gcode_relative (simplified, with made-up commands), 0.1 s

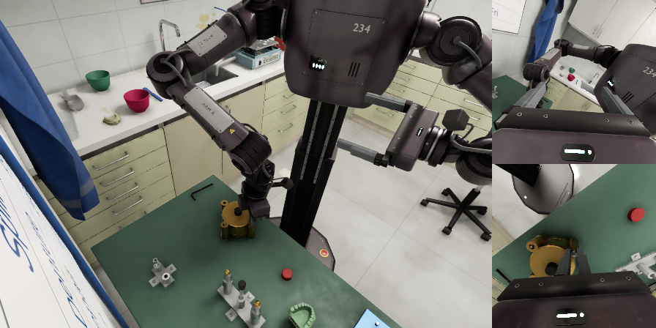R 377 -105 959, 0 0 -100, 78 63 0, 12. L 343 78 1339, -29 -95 -7, -87 23 44, 110. Camera 860 34 1631, -70 -25 -67, -37 93 4

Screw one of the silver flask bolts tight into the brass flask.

T1 G91 G1 X0.0 Y0.0 Z0.0 A0.0 B0.0 C-12.0 S0.0
